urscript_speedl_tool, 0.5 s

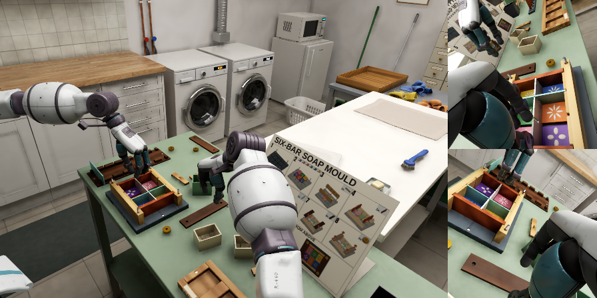R -15 615 743, 0 100 0, -61 0 79, 24, tips 21 27 153, 22 89 155, 8 54 93. L -288 621 861, 1 100 -1, -91 2 41, 14, tips 21 -41 153, 34 -75 154, 9 -75 155. Base. Camera 728, 2 52 86, 100 -4 0

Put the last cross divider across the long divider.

speedl(in_tool([0.011, 0.025, 0.029, 0.00, 0.00, -0.04]), a=5) # right
rq_move(234) # right
set_thumb([0.001, 0.006, -0.002]) # right
set_index([0.001, -0.011, -0.002]) # right
set_middle([0.000, 0.000, -0.003]) # right
speedl(in_tool([-0.032, 0.269, 0.008, -0.02, -0.02, -1.38]), a=5) # left
rq_move(226) # left
set_thumb([0.000, 0.000, 0.000]) # left
set_index([0.000, 0.000, 0.000]) # left
set_middle([0.000, 0.000, 0.000]) # left
set_base([0.000, 0.000, 0.000])
